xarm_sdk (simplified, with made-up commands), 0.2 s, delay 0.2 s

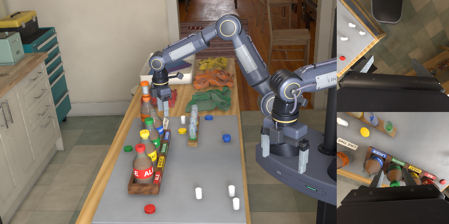R 311 -581 1075, 1 0 -100, 27 96 0, 54. L 429 120 1189, 0 0 -100, 0 100 0, 110. Base. Camera 1246 708 1829, -54 -72 -43, -77 63 -9
right.set_servo_cartesian([311.4, -581.0, 1074.6, -179.8, 0.3, 164.2])
right.set_gripper_position(415)
left.set_servo_cartesian([428.7, 119.6, 1189.1, 179.9, -0.1, -180.0])
left.set_gripper_position(850)
base.move(0.0, 0.0, 0.0)

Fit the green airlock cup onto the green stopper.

right.set_servo_cartesian([228.4, -559.5, 1028.5, -179.9, 0.2, 164.2])
left.set_servo_cartesian([429.2, 119.5, 1188.9, 180.0, 0.0, -180.0])
base.move(0.1, 0.1, 0.0)
